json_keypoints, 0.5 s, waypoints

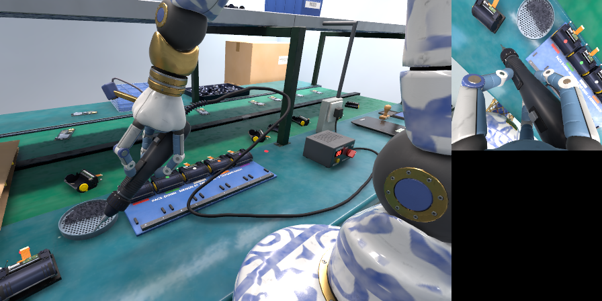R 435 146 168, 16 26 -95, 26 -94 -21, 36, tips 0 -33 145, 19 11 146, -20 11 146. Base. Camera 41 283 399, 69 -57 -44, -63 -78 3
{"arm": {"points": [415.3, 115.3, 282.6, 427.4, 172.7, 174.2, 442.2, 119.6, 162.4], "thumb": [0.0, -33.3, 144.8], "index": [19.5, 11.4, 145.8], "middle": [-19.7, 11.4, 145.7]}, "base": [0.0, 0.0, 0.000]}

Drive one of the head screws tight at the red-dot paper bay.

{"arm": {"points": [412.6, 162.2, 309.2, 430.5, 176.9, 189.6, 447.7, 139.3, 194.8], "thumb": [0.0, -13.2, 137.8], "index": [-11.5, -5.7, 123.8], "middle": [12.3, -2.6, 123.7]}, "base": [0.1, 0.0, 0.000]}
